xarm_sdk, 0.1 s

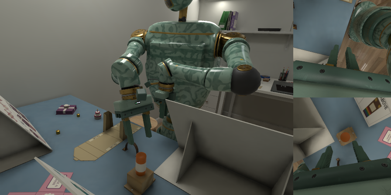R 572 91 159, 10 31 -94, 92 -38 -3, 54. L 296 41 112, 1 -1 -100, -100 4 -1, 20. Base. Camera 954 333 454, -81 -47 -34, -52 85 4
right.set_servo_cartesian([571.7, 91.0, 159.3, -178.3, -19.0, 66.9])
right.set_gripper_position(418)
left.set_servo_cartesian([296.4, 40.7, 112.2, -179.7, -0.4, -92.4])
left.set_gripper_position(156)
base.move(0.0, 0.0, 0.0)

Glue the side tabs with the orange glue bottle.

right.set_servo_cartesian([584.9, 111.0, 158.7, -179.4, -18.3, 65.8])
left.set_servo_cartesian([296.2, 40.5, 112.3, -179.7, -0.4, -92.4])
base.move(-0.1, 0.0, 0.0)
